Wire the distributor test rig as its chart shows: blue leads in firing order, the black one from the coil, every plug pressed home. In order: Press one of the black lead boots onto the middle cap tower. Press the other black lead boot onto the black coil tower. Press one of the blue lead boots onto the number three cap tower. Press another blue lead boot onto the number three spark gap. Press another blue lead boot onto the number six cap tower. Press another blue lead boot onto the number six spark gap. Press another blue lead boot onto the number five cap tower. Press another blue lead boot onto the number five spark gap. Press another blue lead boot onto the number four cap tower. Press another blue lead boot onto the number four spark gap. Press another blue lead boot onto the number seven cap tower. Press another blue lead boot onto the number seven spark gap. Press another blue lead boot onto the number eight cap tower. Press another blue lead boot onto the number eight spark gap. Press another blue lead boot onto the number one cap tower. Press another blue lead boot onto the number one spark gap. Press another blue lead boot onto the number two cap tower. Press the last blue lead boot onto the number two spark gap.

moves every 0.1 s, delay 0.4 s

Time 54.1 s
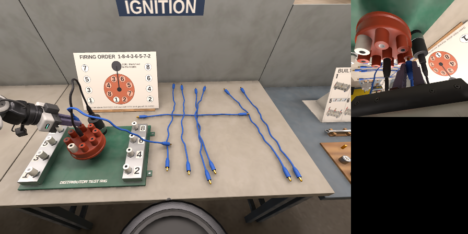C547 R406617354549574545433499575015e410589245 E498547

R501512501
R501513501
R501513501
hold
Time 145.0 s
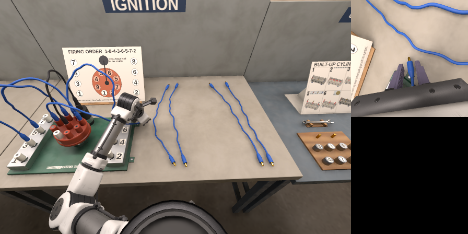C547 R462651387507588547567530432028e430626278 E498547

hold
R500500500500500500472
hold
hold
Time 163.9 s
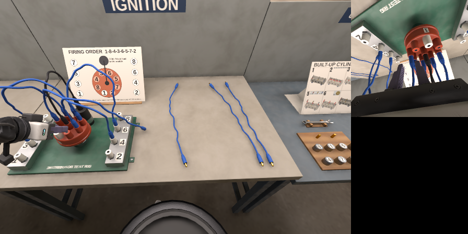C547 R401609339512575565401502515028e418609226 E498547

R527490495495482495500e493480503
R533492498494484493500e491478509
R538495501494485492500e490479516
R544497506495487490500e490481523
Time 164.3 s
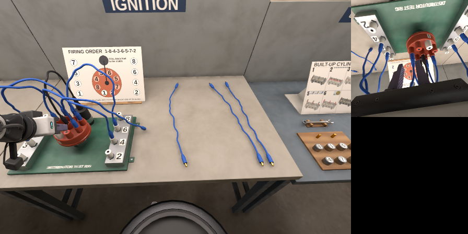C547 R407602333494578562402506483028e418605221 E498547

R547501509495488490500e490485527
R544505512497487491500e492488529
R540510515499485492500e494492531
R536513518501484493500e495498531
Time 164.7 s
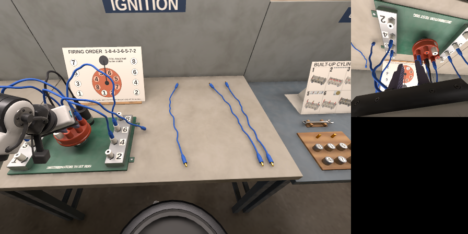C547 R420598332487584554409512459028e415596224 E498547

R533516519503484494500e498501533
R530518520504483496500e498503532
R528519520505482497500e500502534
R526520520506481498500
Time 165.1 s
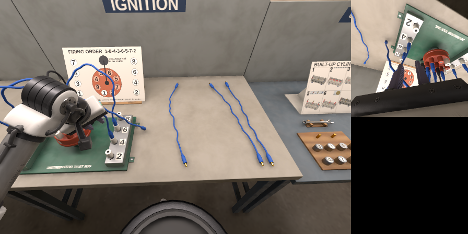C547 R439600336489588547421521442028e411591236 E498547

R524522521506481499500e504501540
R523524522506480500500e503489541
R523525522506479501500e506483547
R523527523506479502500e511481553
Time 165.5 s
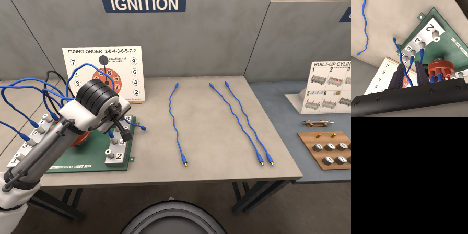C547 R452607345483586548440529426028e411591250 E498547

R523530524507479502500e517491556
R519531522506480502500e520504551
R516531518505482501500e522517543
R511528514504487501500e518517530
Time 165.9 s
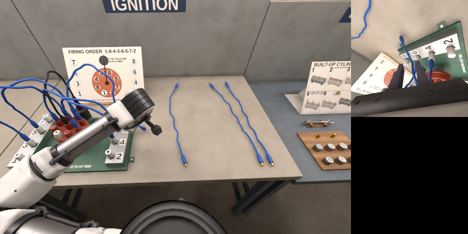C547 R462617353469582547463536414028e413588269 E498547

R506524510502492501500e512513518
R502517506501496501500
R500510503
hold
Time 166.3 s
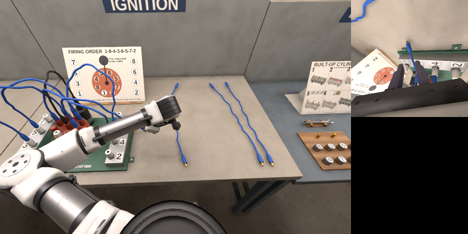C547 R470631362453578542488542410028e421589290 E498547

R499501500
hold
hold
R498506503500497497500
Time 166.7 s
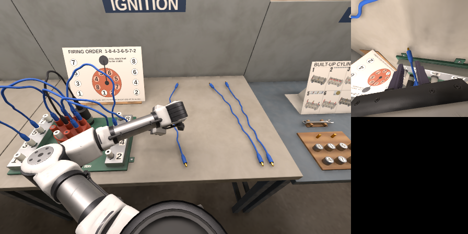C547 R472638365449576540495544410028e424593295 E498547

R496513508500494495500
R493519512500491493500
R492522514501490492500e504515500
R490523513501491493500
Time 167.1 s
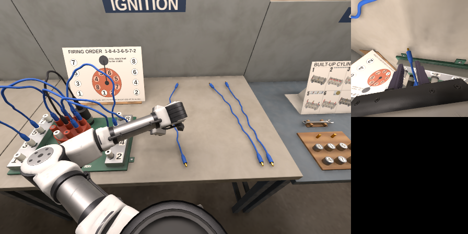C547 R471639366449576540495544410028e424593295 E498547

R489520511501493495500
R488515507501496497500
R489510503
R491505500
